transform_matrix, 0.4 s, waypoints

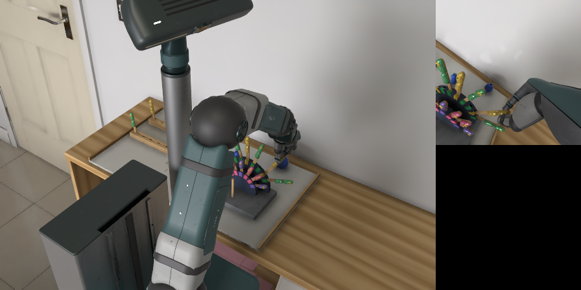R -35 578 186, -13 -2 -99, 4 100 -2, 2, tips 15 33 124, 16 56 125, 6 44 72. Base. Camera 443 -400 1075, -46 64 -62, 81 58 0
matrix: -0.991 0.044 -0.126 -0.035 0.046 0.999 -0.017 0.578 0.125 -0.022 -0.992 0.186; gripper: 0.002; thumb: 0.015 0.033 0.124; index: 0.016 0.056 0.125; middle: 0.006 0.044 0.072
base: 0.000 0.000 0.000

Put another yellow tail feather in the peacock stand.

matrix: -0.991 0.045 -0.124 -0.037 0.048 0.999 -0.016 0.581 0.123 -0.022 -0.992 0.183; gripper: 0.001; thumb: 0.015 0.035 0.124; index: 0.016 0.055 0.125
